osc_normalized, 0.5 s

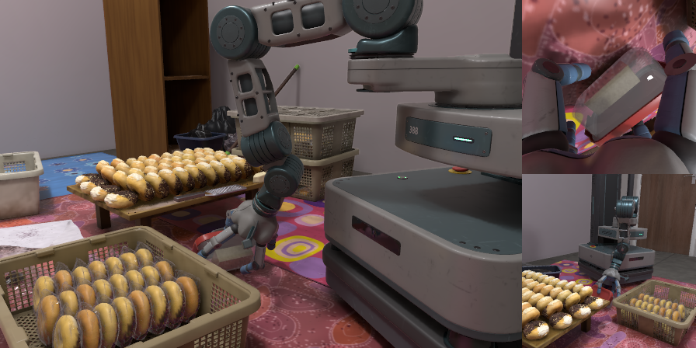R 389 -354 58, 24 -53 -81, 17 -80 58, 83, tips 0 -47 157, 101 0 154, 0 55 158, -101 0 154. Camera 657 589 476, -32 -92 -23, -94 33 -1

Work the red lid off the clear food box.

[-0.008, 0.047, -0.006, 0.000, 0.000, 0.000, -0.56, 0.000, -0.086, 0.003, 0.079, 0.000, -0.059, 0.000, 0.068, 0.001, -0.085, 0.000, -0.062]
